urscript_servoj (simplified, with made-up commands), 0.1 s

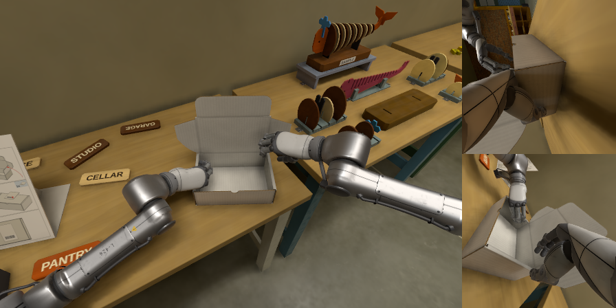R joints 32 57 -52 122 38 -29 -3, 610 -132 116, 50 20 -84, 25 90 36, 36, tips 14 24 134, 24 76 135, 6 77 135, -11 78 132. L joints 13 32 -41 117 14 -38 -50, 610 106 45, 85 2 -52, -2 100 0, 5, tips 17 -40 134, 23 -61 134, 7 -61 134, -11 -61 131. Torso joints 778. Base. Head 0 47. Camera 134 -1 636, 68 0 -73, -1 -100 0
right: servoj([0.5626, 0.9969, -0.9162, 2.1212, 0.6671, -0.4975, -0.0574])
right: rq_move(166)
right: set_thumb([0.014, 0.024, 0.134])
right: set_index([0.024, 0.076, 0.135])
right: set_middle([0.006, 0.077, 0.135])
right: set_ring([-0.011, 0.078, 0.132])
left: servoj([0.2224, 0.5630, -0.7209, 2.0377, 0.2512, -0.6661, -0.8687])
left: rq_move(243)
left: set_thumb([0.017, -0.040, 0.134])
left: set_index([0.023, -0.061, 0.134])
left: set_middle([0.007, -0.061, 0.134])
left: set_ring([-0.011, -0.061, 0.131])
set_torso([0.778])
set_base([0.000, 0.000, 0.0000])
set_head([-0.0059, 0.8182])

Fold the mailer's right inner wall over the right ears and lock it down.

right: servoj([0.5845, 1.0368, -0.8884, 2.1309, 0.8015, -0.4755, 0.0216])
right: rq_move(167)
right: set_index([0.024, 0.077, 0.135])
right: set_ring([-0.011, 0.077, 0.132])
left: servoj([0.2194, 0.5621, -0.7207, 2.0330, 0.2511, -0.6567, -0.8711])
left: rq_move(255)
left: set_thumb([0.014, -0.057, 0.128])
left: set_index([0.023, -0.054, 0.131])
left: set_middle([0.006, -0.057, 0.133])
left: set_ring([-0.011, -0.057, 0.130])
set_head([-0.0035, 0.8189])
